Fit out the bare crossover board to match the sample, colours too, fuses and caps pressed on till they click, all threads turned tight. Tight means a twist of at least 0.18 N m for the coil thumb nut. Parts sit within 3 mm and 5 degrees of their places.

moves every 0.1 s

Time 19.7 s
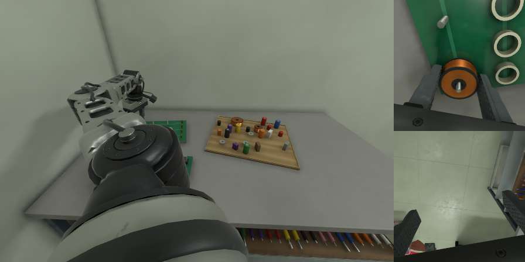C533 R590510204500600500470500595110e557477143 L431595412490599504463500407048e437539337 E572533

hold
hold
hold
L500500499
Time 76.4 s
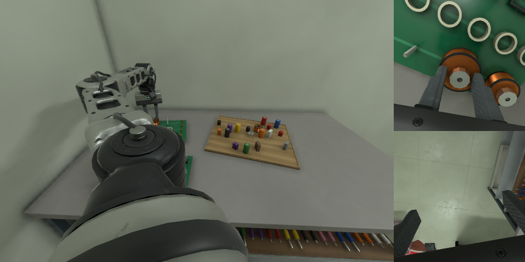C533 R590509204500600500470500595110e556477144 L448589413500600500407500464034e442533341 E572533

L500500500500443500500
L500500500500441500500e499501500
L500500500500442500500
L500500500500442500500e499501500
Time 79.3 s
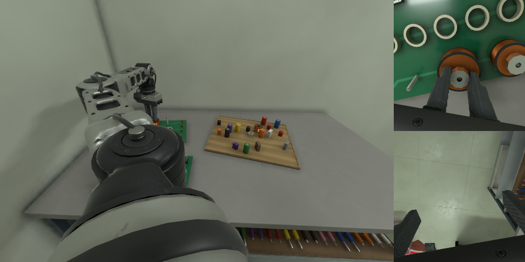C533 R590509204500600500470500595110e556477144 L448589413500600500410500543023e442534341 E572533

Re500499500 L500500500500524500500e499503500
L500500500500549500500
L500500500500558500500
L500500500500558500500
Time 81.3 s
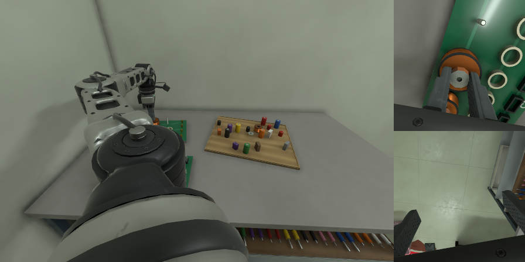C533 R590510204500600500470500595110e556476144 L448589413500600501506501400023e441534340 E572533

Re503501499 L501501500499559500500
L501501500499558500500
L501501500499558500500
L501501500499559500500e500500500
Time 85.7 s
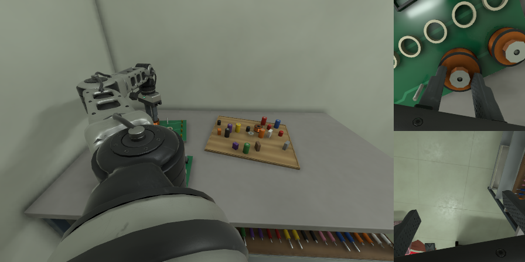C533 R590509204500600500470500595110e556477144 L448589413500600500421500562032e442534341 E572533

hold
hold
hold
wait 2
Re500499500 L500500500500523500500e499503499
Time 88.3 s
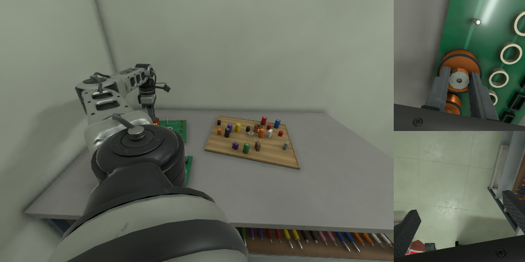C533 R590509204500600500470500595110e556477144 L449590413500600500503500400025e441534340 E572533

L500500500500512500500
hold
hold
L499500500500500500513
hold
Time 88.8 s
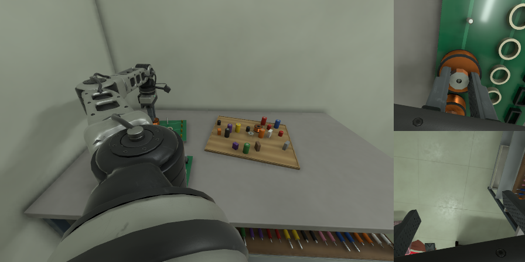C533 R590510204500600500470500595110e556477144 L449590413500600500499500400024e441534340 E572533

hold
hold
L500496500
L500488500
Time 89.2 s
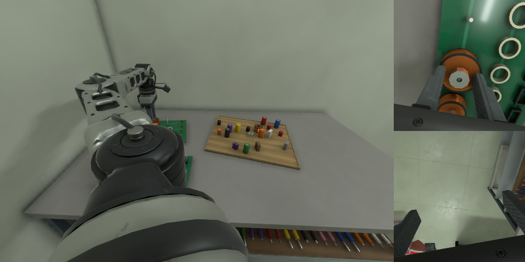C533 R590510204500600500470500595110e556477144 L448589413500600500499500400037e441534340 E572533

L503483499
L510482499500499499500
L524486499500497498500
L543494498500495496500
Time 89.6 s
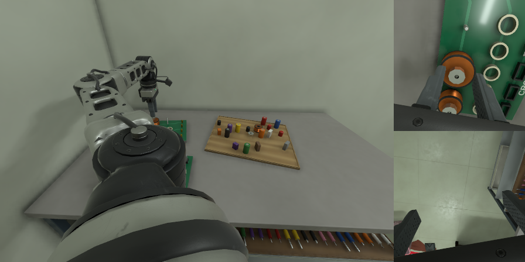C533 R590510204500600500470500595110e556477144 L451582412501600501500501400037e442532341 E572533

L558499497500493495500
L565500497500492494500e510505508
L568500496501492493500e513505509
L569500497501492493500e515502510
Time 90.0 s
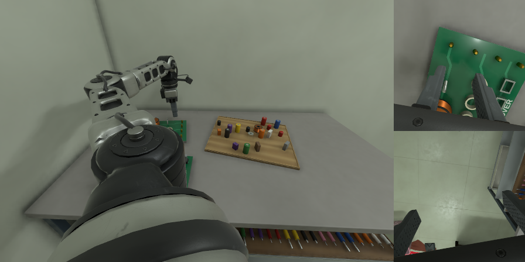C533 R590510204500600500470500595110e556477144 L481582411510599502512501401037e446534343 E572533

L568500496501492493500e519501512
L569499497501492493500e522500512
L568499497501492493500e525500512
L568500497502492493500
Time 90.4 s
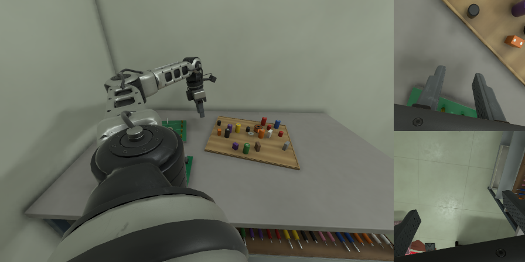C533 R590510204500600500470500595110e556477144 L511582409519598505524500403037e456534349 E572533

L568500497502492493500
L568499497502492493500
L568499498503492493500
L568499498503492493500
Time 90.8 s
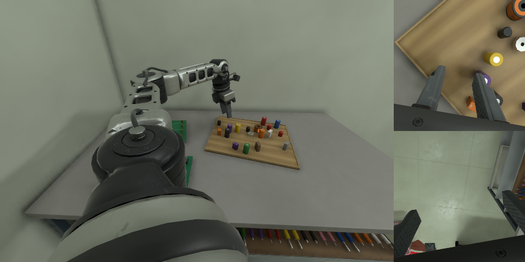C533 R590510204500600500470500595110e556477144 L541582407528595511536500407037e471534354 E572533

L567499497503492494500e543499506
Re500499499 L567499497503492494500e546497503
L568500498503492494500e549499499
L568499498504492494500e553500495
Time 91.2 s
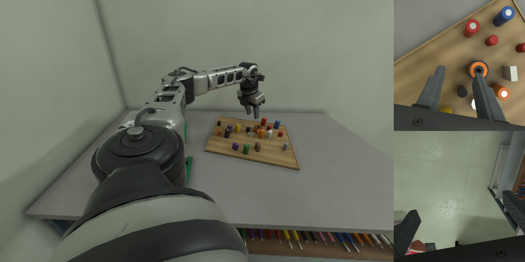C533 R590510204500600500470500595110e556477144 L570582406535592518547500412037e492534355 E572533

L564501498504492494500e553499491
L559504499504492495500e553502487
L546507499503494496500
L528509500502497498500
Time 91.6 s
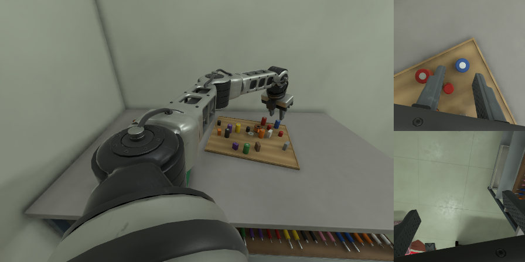C533 R590510204500600500470500595110e556477144 L596583404539588526556500417037e514534349 E572533

L512506502502498499500
hold
hold
hold
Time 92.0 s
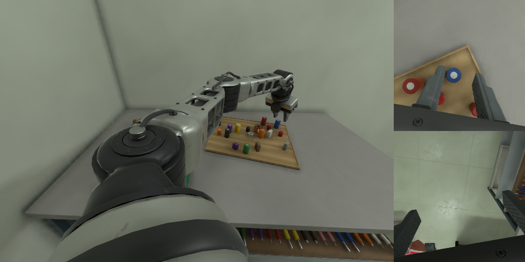C533 R590510204500600500470500595110e556477144 L599585405539588528558500418037e518535348 E572533

L500500500
hold
L500501501
L499503502
L499509503
L499513504
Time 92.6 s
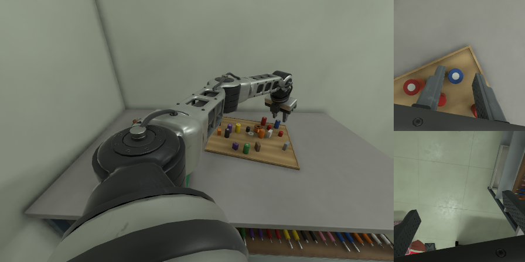C533 R590510204500600500470500595110e556477144 L599586405539588528558500419037e519536347 E572533

L499514503
L499511501
L500507500
L500504500
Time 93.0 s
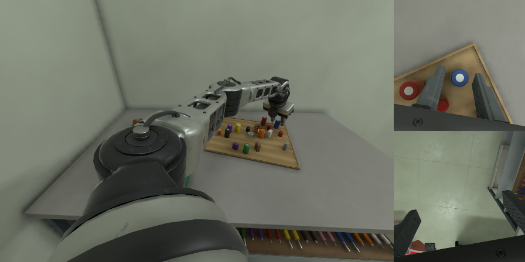C533 R590510204500600500470500595110e556477144 L598591406539588528558500418037e519538347 E572533

hold
hold
hold
L500500500500500500463
hold
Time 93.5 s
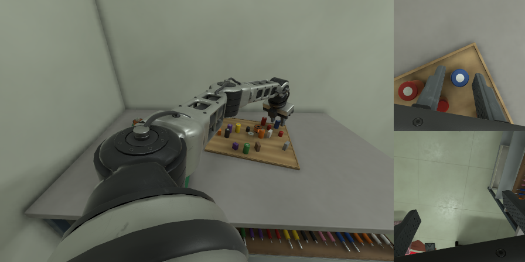C533 R590510204500600500470500595110e556477144 L598592406539588528558500418030e519538347 E572533

hold
hold
L500496500
L500488500
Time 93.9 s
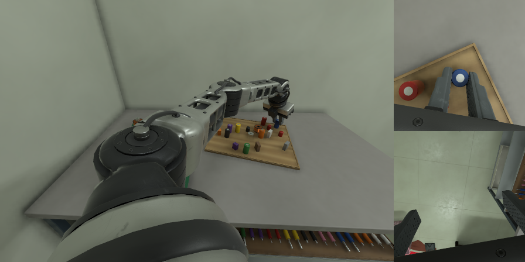C533 R590510204500600500470500595110e556477144 L598591406539588528558500418021e519538347 E572533

L500477500
L500467500
L495467500
L486476499
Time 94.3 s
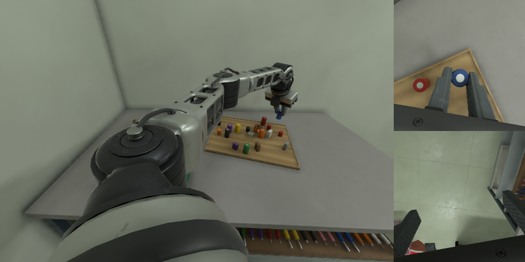C533 R590510204500600500470500595110e556477144 L597578406539587529558501419021e518533348 E572533

L472487499
L456495498
L444499496499501499500
L438500496
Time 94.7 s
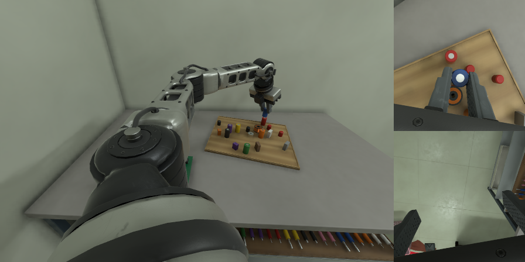C533 R590510204500600500470500595110e556477144 L577575405540587528558500418021e495532354 E572533

L436501496499501500500
L437501495
L437501496
L437501496500501501500
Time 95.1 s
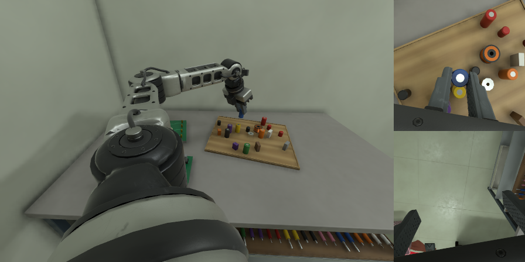C533 R590510204500600500470500595110e556477144 L549576404540587528557500418021e468534353 E572533

L437500496
Re501500500 L437500496499501500500e451506478
L436501497499501500500e454510474
L437501496
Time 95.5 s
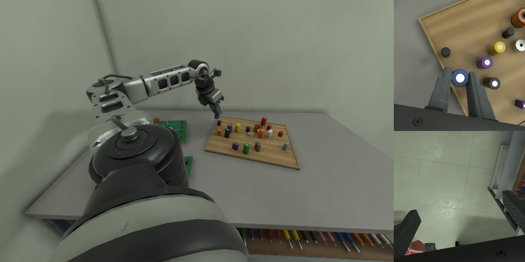C533 R590510204500600500470500595110e556477144 L525576402540587527556500417021e446536343 E572533

L437500496
L437500496500501500500e466507469
L437501497e471508470
L437501497499501501500e476507472
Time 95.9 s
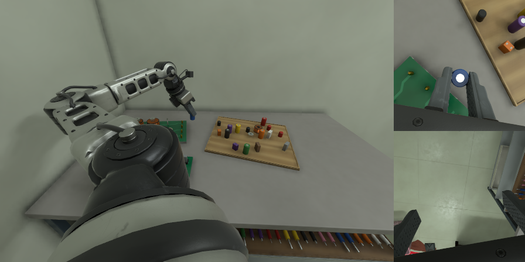C533 R590510204500600500470500595110e556477143 L497576401541587527555500417021e430539330 E572533

L437500496e479507472
L437500496
L437501496500501500500
L437500497e489504481
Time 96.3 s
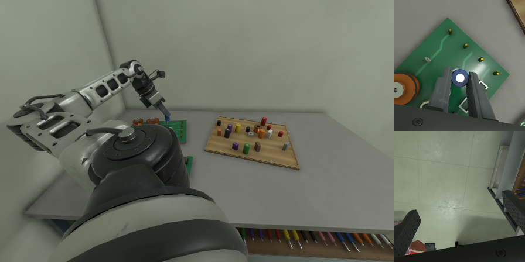C533 R590510204500600500470500595110e556477144 L466576399541587526554500416021e422541318 E572533

L437500497e492504485
L438500496e494501489
L441503496
L446508497
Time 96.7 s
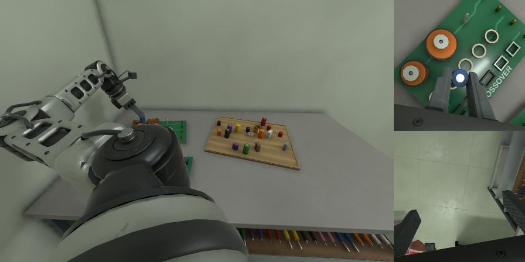C533 R590510204500600500470500595110e556477144 L439577398541587526554500416021e419543312 E572533

L458510498500501501500
L475509498
L490505500
L497502500
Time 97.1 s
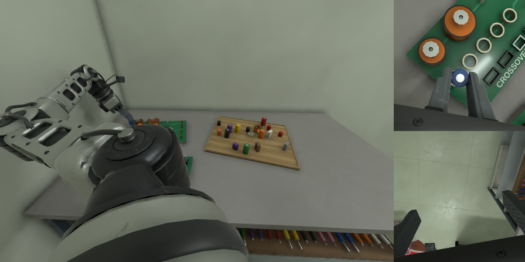C533 R590510204500600500470500595110e556477143 L430580397541587526553500415021e419542312 E572533

hold
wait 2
L500504500
L500509499
L499516499
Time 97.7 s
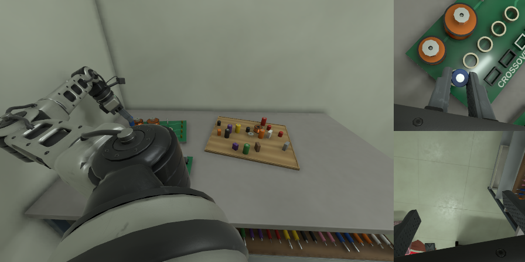C533 R590510204500600500470500595110e556477143 L430582397541588526553500415021e419543312 E572533

L500520499
L500519500
L500515500
L500509500
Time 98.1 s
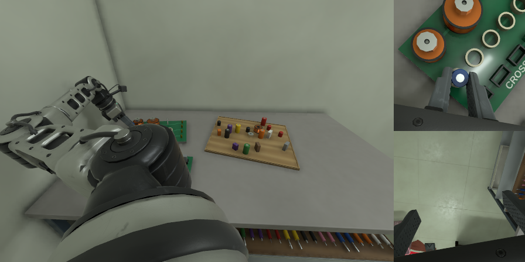C533 R590510204500600500470500595110e556477144 L430590397541588526553500415021e419547312 E572533

L500504500
L500502500
hold
hold
L500500500
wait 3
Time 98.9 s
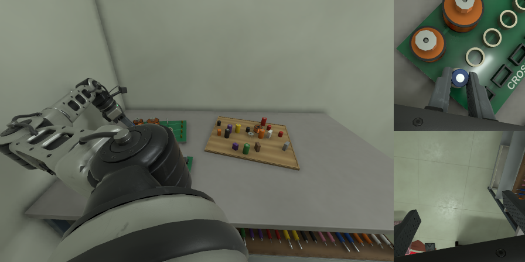C533 R590510204500600500470500595110e556477144 L430590397541587526553500415021e419547311 E572533

L500500500500500500513
hold
hold
hold
L500498500
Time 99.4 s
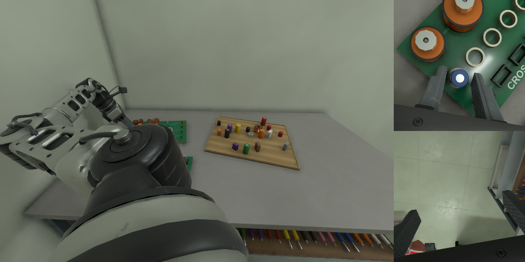C533 R590510204500600500470500595110e556477143 L430590397541587526553500415034e419547311 E572533

L500492500
L501485500
L503479500
L509480500499499500515
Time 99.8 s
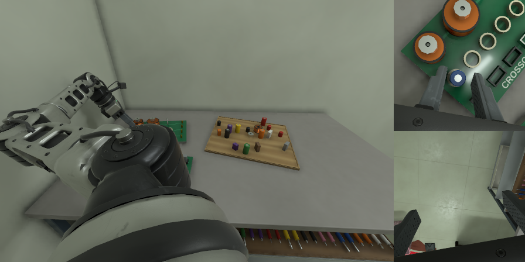C533 R590510204500600500470500595110e556477144 L430585397541588526553500415034e419544311 E572533

L523488501499499501500
L538496502499499502500
L551500502498498503500e502500504
L559500502498497503500
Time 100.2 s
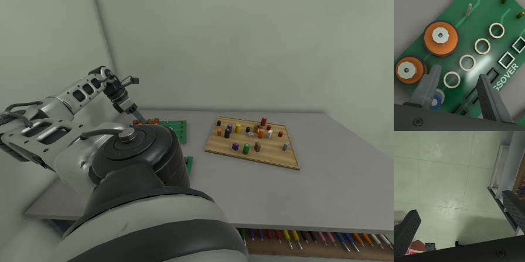C533 R590510204500600500470500595110e556477144 L445582397537589525555500417049e419542312 E572533

L562500502498497503500
L561500501497498503500
L561500501497498503500e514493525
L562500502498497503500e517495527
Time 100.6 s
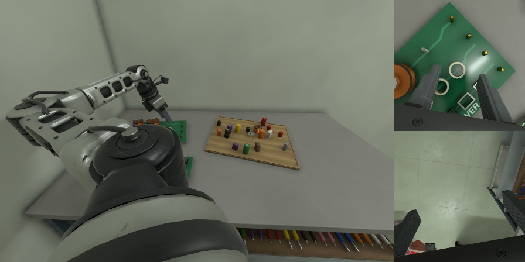C533 R590510204500600500470500595110e556477144 L472582398532592523558500419049e423539321 E572533

L562500502498497503500e522493531
L561501502497497503500e527491534
L561500502497498502500e532493534
L561500502498498502500e535494533
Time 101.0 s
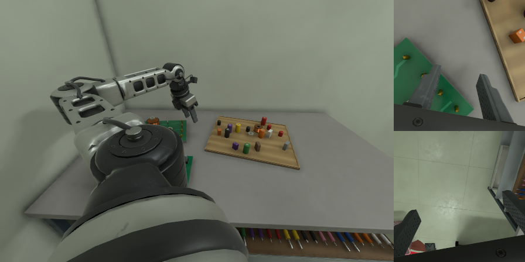C533 R590510204500600500470500595110e556477144 L499582398527594520561500421049e435535335 E572533

L561500502498497503500e541495532
L561501501498497503500e546498531
L562499501498497503500
L561499502498498503500
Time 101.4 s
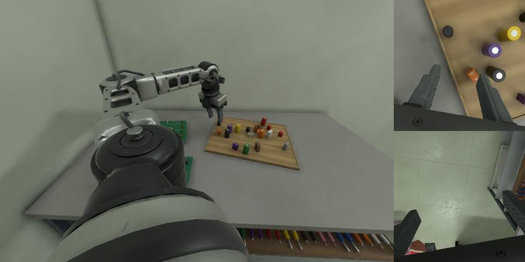C533 R590510204500600500470500595110e556477143 L526582399521596518565500424049e455534348 E572533

L561500502497498503500
L561501502497497503500
L562500501498497502500
L560501501498498502500
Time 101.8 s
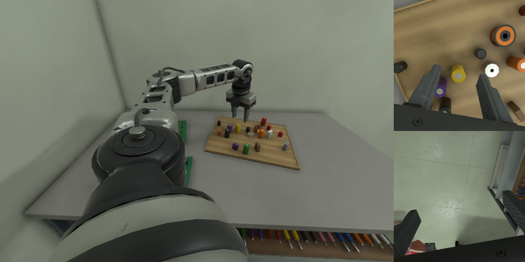C533 R590510204500600500470500595110e556477143 L553582399516598514568500427049e482534355 E572533

L554505501498498503500
L543507501499498502500
L527507501500499501500
L512505501e515498497
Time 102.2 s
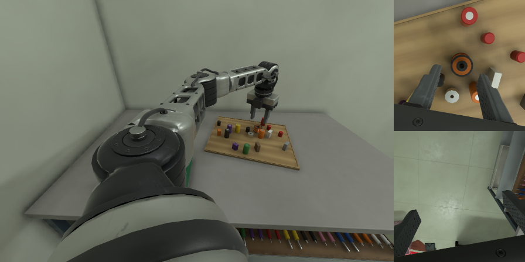C533 R590510204500600500470500595110e556477143 L571584399513599512570500428049e505534352 E572533

L504503501
hold
hold
hold
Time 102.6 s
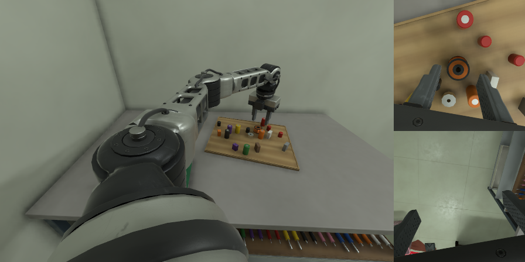C533 R590511204500600500470500595110e556477143 L573586399512598512570500428049e506534352 E572533

L500507501
L500515501
L500522500
L500524500
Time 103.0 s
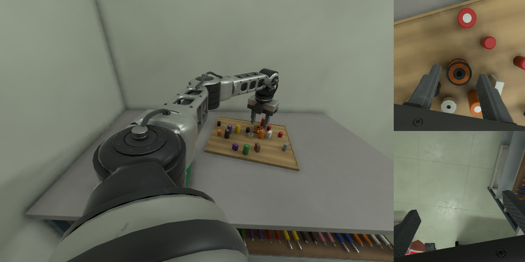C533 R590511204500600500470500595110e556477143 L573592400512598512570500428049e506537352 E572533

L500518500
L500510500
hold
hold
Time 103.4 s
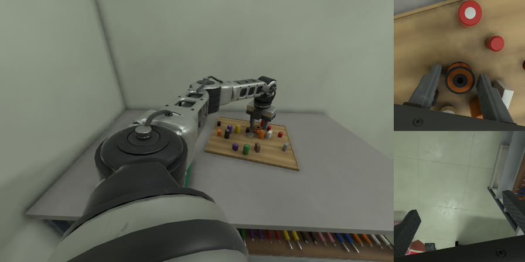C533 R590511204500600500470500595110e556477143 L573597399513598512570500428049e507539352 E572533

hold
L500500500500500500460
L500500500500500500460
L500500500500500500460
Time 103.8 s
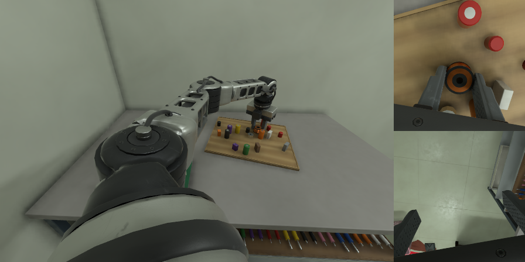C533 R590511204500600500470500595110e556477143 L573597399513598512570500428035e507539352 E572533

L500500500500500500490
L500495500500500500490
L500487500500500500490
L500475500
L500465500
